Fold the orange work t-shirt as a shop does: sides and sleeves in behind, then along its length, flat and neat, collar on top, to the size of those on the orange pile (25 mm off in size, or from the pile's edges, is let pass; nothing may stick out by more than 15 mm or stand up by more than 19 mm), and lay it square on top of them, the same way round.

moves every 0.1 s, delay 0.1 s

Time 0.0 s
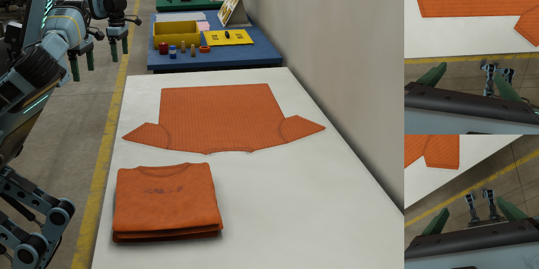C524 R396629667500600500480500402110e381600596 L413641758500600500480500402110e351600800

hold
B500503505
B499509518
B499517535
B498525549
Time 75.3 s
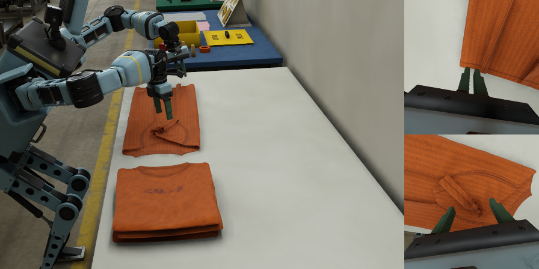C524 R461676683509600500547495412078e406628626 L474680809524597501403524496010e397619850

R511503503501517501500 L503504501500500500503
R511503504501517501504 L503504501500500500494
R510503503501518502500 L503504501
R510503503501517502503e506498511 L503504500
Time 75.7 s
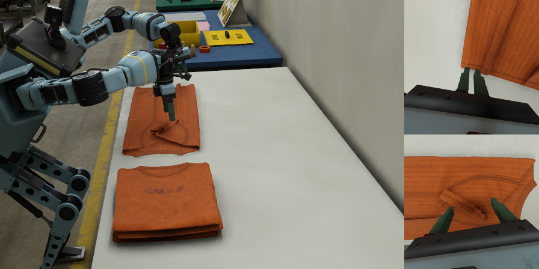C524 R466677685507600499523498403085e409628630 L476682809524597501403524496005e398619850

R510504503501517501500e505497510 L502505500
R509504504500517501504 L502505500500500500495
R508504503501517502500 L502505501
R507505502501517502503 L501506501
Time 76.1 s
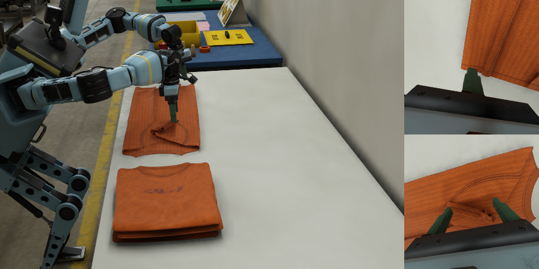C524 R470678686504600499497499400092e412628635 L477683809524597501403524496000e398620849

R505506502501518501500 L501505500
R503506502501517501500 L501505500
R502505501501515501500 L500505500
R502506501500512501500 L500505500
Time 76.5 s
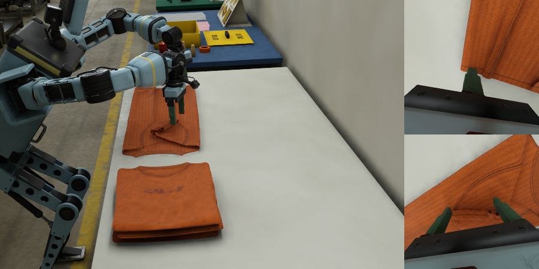C524 R472681687501600500471500404095e414629637 L477686810524597501403524496000e399621849

R501508500500509500500 L500505500
R500510500500506500503 L500506500
R499512500500505500500e500503499 L499507500
R499513501500505500500e500503499 L499507500
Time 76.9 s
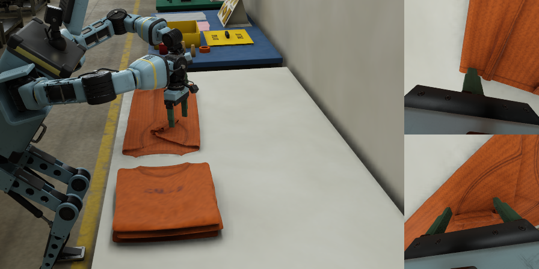C524 R473684687500600500458500409095e414631637 L477688810524597501403524496000e399622849

R499513500500504500500e500503498 L499507500
R498513500500504500500 L498506500
R493508502 L494504500
R487503504 L490502499
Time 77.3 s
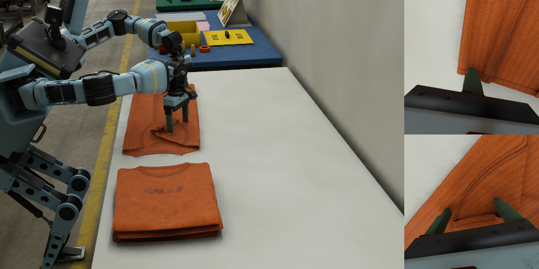C524 R472690687500600500451500413098e414632637 L477691810524597501403524496000e399623849

R484500505 L489499499
R484500505 L489499499
R484500506 L489500499e494501507
R484499506501500500497 L489500499e493502508
